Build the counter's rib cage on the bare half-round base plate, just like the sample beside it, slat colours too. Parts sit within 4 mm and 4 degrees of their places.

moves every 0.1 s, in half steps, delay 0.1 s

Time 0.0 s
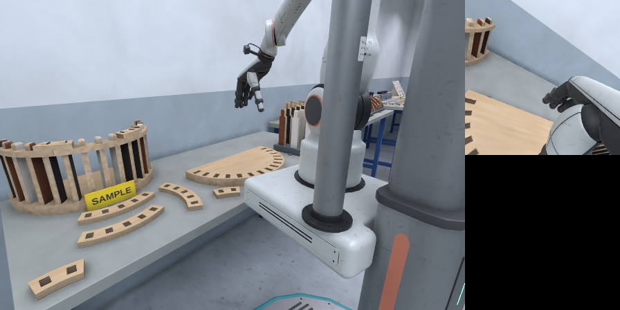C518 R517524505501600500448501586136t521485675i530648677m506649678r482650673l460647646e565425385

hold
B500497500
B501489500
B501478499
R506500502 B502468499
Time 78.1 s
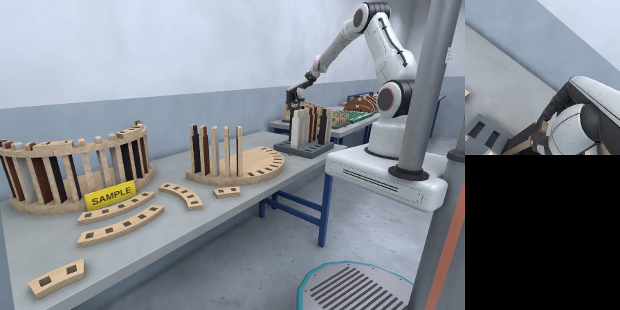C518 R592547618500600500429500570006t521547676i522586677m509562599r486557589l470556580e630446500

R500440496m500500496r500501496l500501497
R498430493
R487434484500502500500t503526491m500500496r500501496l500501497
R473456469498504499500i504476491m500500496l500501497
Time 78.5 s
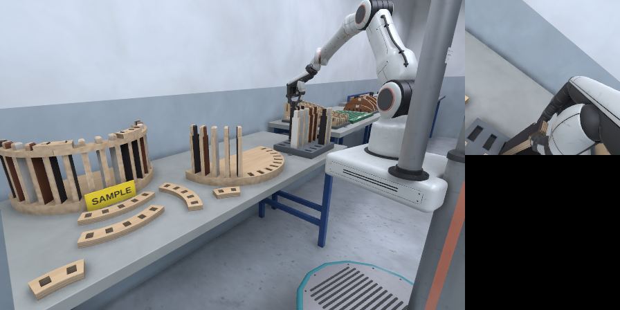C518 R592535617500600501429499570006t521547676i522586677m510562594r486558584l470558576e630443497

R454478451498506499500
R439492436500506500500m500501497r499502498l500501498
R428498424500508500500
R429498422498508499500
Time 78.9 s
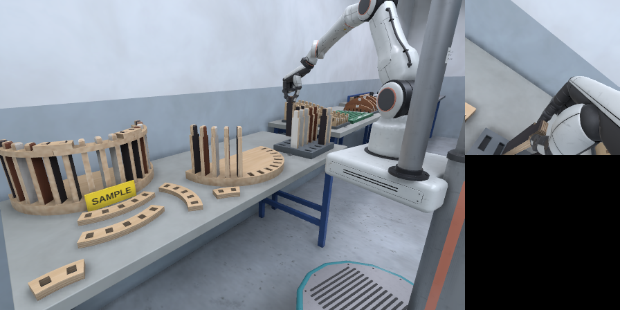C518 R583529608500600500432500573006t521547676i522586677m510563590r486559581l469559573e627437487

R428498418498508499500
R433500417500508500500
R442500410500508500500
R450500404498508499500
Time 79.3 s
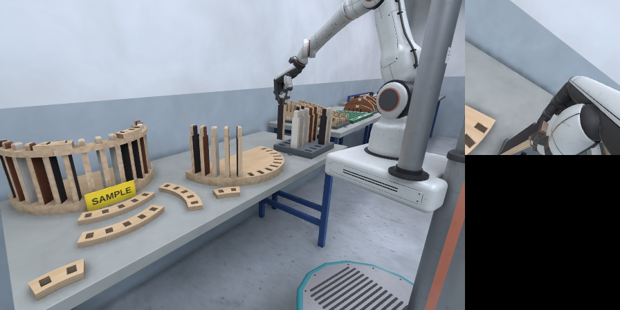C518 R567529591500600501437499578006t521547676i522586677m510563589r486560580l469559572e625431474

R458500403497508501500
R458500401497508501500
R461500400498508499500
R461500400498508499500
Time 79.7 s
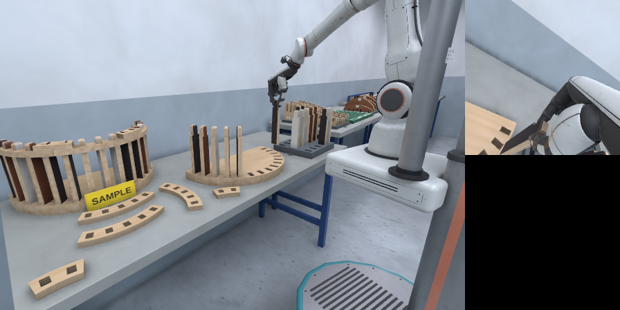C518 R556530569500600501442499582006t521547676i522586677m510563589r486560580l469559572e627427459

R463502400498508499500
R462502402496508500500
R460500402496510500500
R460500402498510499500
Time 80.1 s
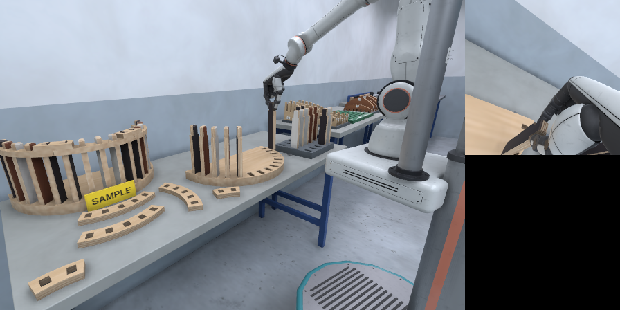C518 R547530547500600501448499585006t521547676i522586677m510563589r486560580l469559572e631425448

R460502402498508499500
R460502402496508500500
R459502404496508500500
R458502401496510499500
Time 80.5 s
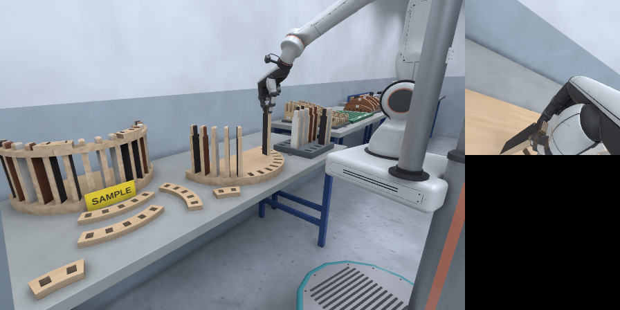C518 R538530525500600501454499589006t521547676i522586677m510563589r486560580l469559572e636425443

R461502400496510499500
R461502404496508500500
R463502411496508500500
R469500424496506499500
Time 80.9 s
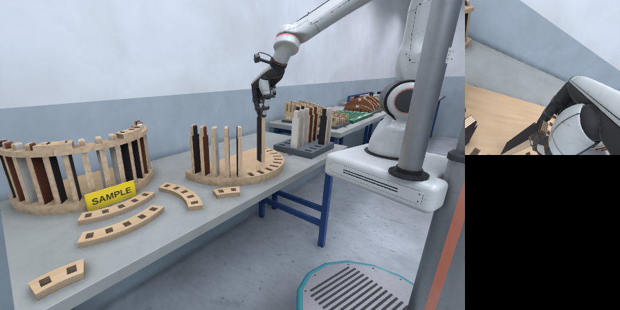C518 R528531503500600501460499592006t521547676i522586677m510563589r486560580l469559572e637425443

R477500442496504499500
R486500463
R494500483496502499500
hold
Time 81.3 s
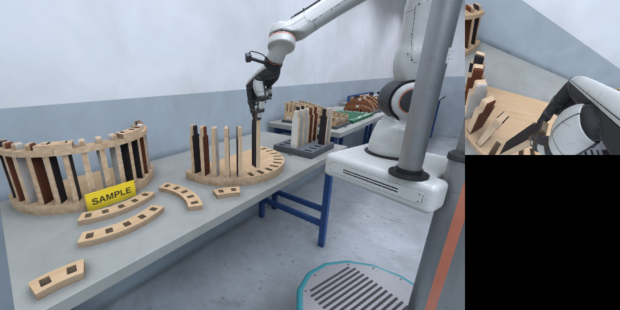C518 R523531490500600501463499593006t521547676i522586677m510563589r486560580l469559572e634425444

hold
hold
hold
hold
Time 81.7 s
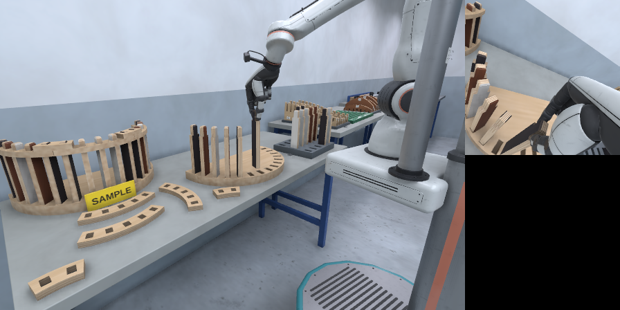C518 R522531490501600500464500593006t521547676i522586677m510563589r486560580l469559572e633425444

R504498501
R505500504
hold
hold
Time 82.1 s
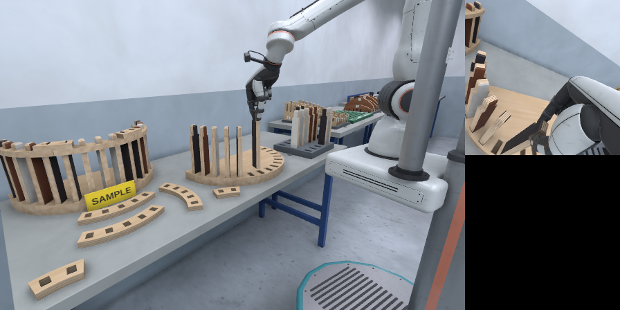C518 R523531490501600500464500593006t521547676i522586677m510563589r486560580l469559572e634425444

hold
R497500497
R491502496501500503500
R485506494
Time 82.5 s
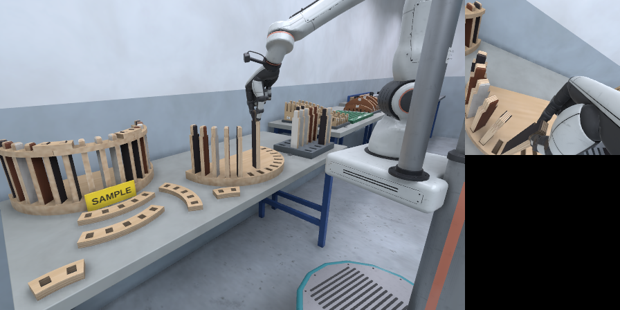C518 R522531490500600500464500593006t521547676i522586677m510563589r486560580l469559572e633425444

R483510494502500501500
R485512494
R487512495
R493514497
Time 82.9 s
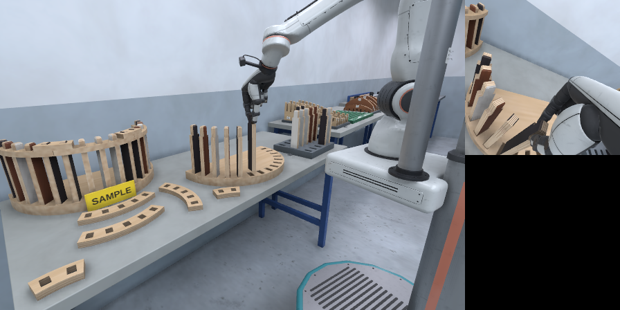C518 R518534488500600501464499593006t521547676i522586677m510563589r486560580l469559572e629425444

R496512499
R500512500
R502512501
R504512501
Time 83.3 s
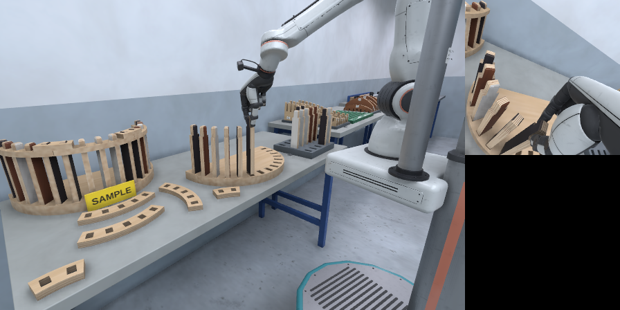C518 R517538488500600501464499593006t521547676i522586677m510563589r486560580l469559572e626425445

R502512501
R502514501
R503516499
R503510499
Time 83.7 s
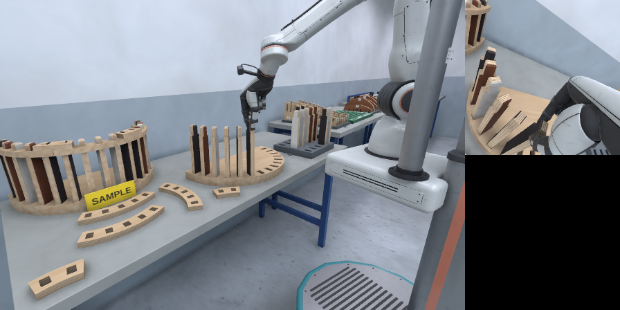C518 R517541488500600501464499593006t521547676i522586677m510563589r486560580l469559572e624426445

hold
hold
R504506501
R504516501t501519494i503482494
R502518501t500507498i501494498
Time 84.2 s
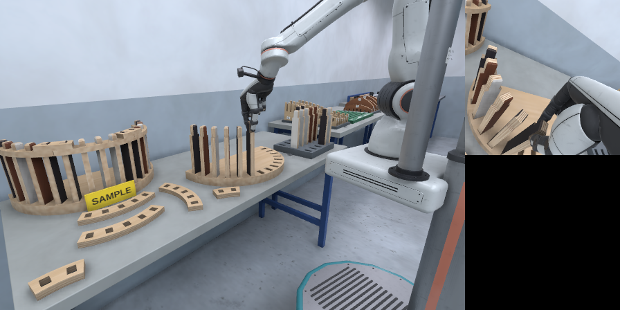C518 R517543488500600501464499593006t521547676i522586677m510563589r486560580l469559572e623426445

R502512501t500499500i500501500
Ri500501500
R502500501t500498500i500501500
R502500501t500498500i500502500
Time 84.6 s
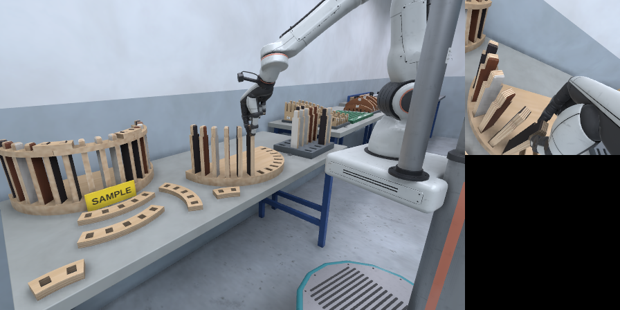C518 R517546488500600501464499593009t521545676i522588678m510563589r486560580l469559572e622426445

Rt500494500i499505500m500499503r500499502l500499502
Rt500490500i499509500r501496504
Rm499499510r500498508l500499506
Rt500496500m499499507r500499506l502496506
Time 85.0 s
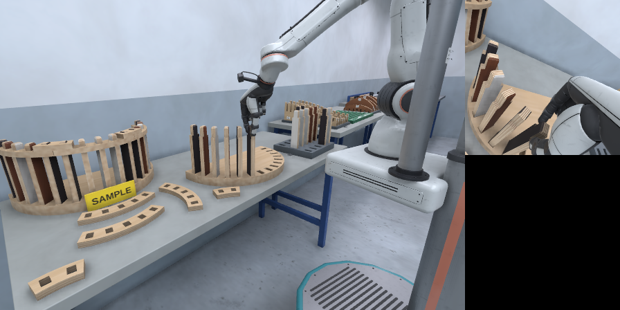C518 R517546488500600501464499593017t521539676i521594678m510562591r486558582l468558573e621426445

Rr500500504l501498508
Rm500498505r500500503
Rr500500503l500501504
Rm500500503r500500503
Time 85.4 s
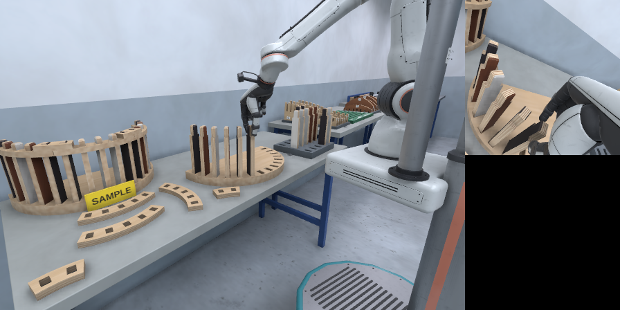C518 R517546488500600501464499593023t521535676i521599678m509561599r486557589l469556582e621426445

Rm500501503r500500503l501500502
Rr500500503
R502496501
R502482501m500501502
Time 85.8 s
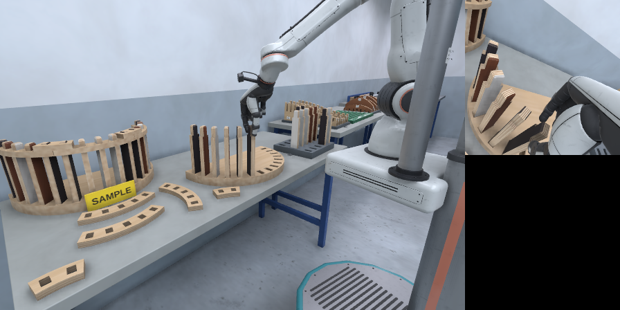C518 R517546488500600501464499593023t521535676i521599678m509560603r486557593l470556585e621426445

R502462501m500502502
R506444502
R510438508500498500500
R521454525500496500500
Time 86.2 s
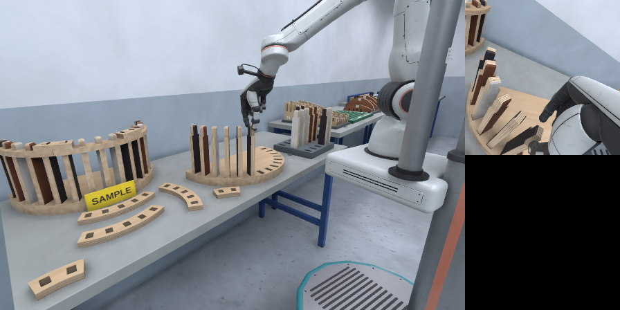C518 R517539488499600501464499593024t521535676i521599678m509561605r486557593l470556585e626425445

R534474545500494500500
R551492564500492500500
R560498578500490500500
R566502587500490500500
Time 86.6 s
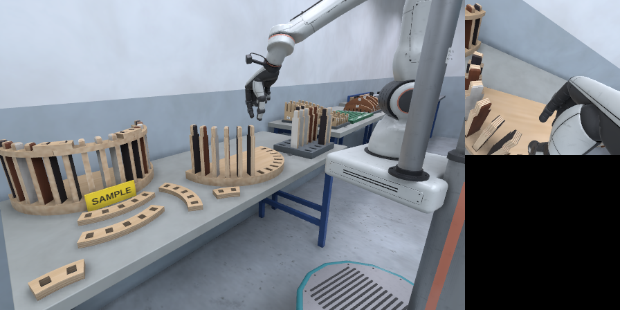C518 R524532497500600501459499591024t521535676i521599678m509562605r486557594l470556585e634425444

R566502587502490501500
R568500587502490501500
R569500588502490501500
R568500587502490501500
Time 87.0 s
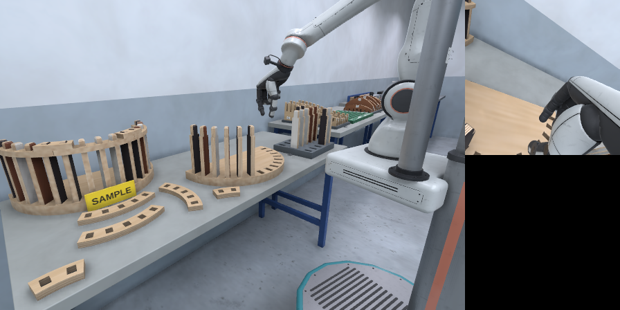C518 R538533517500600500452500588024t521535676i521599678m509562605r486557594l470556585e640425440

R567500589502490501500
R564500586503490499500
R560500578503492499500
R557500575503492499500
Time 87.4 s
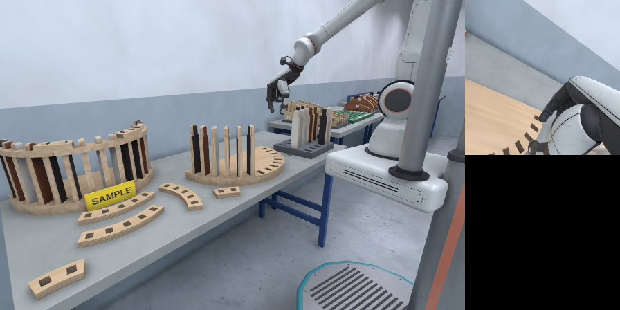C518 R553533536499600499445500583024t521535676i521599678m509562605r486557594l470556585e638425440

R558500578504490500500
R561502581503490499500
R563500583503490499500
R566500587503490499500
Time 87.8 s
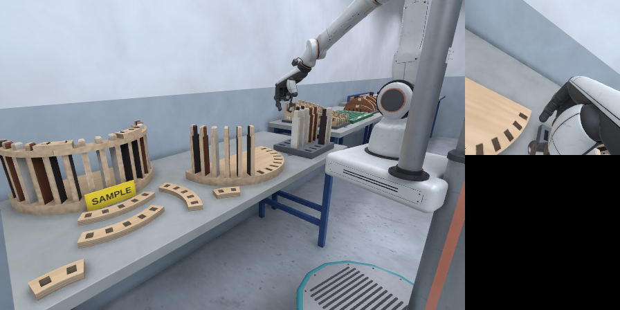C518 R566533553499600500439500579024t521535676i521599678m509562605r486557594l470556585e634425446

R568500587502488501500
R565502584502488501500
R558500578503490499500
R547500563503494499500
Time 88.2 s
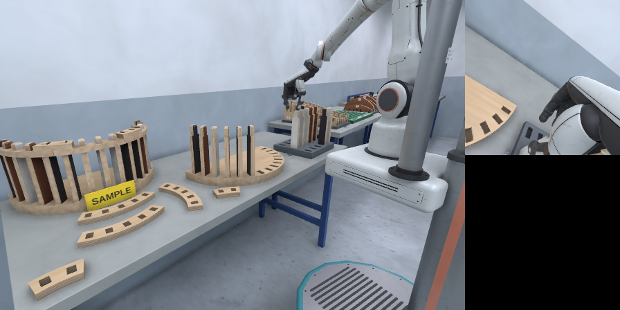C518 R580534573499600499432500573024t521535676i521599678m509562605r486557594l470556585e631427460

R535500543503496499500
R521500523
R508498507
hold
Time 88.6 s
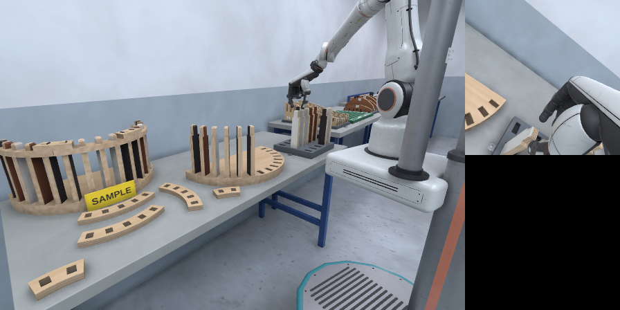C518 R588535583499600500429500571024t521535676i521599678m509562605r486557594l470556585e631429469

hold
hold
R501498498500498500500
R500498496
